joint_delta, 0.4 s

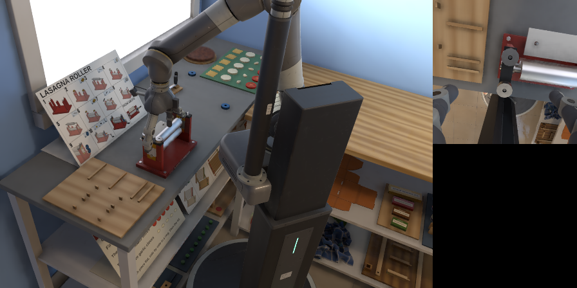R joints -67 5 -6 126 -13 56 88, 245 353 1041, -1 2 -100, 73 -69 -2, 135, tips 0 -81 176, 30 125 157, 0 78 179, -30 124 157. Torso joints 778. Base. Camera -822 657 1870, 71 -35 -62, -38 -92 8

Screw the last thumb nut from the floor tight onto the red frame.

R503467504471471574483472t500511500i500500500m500481499r500501500 B500500500
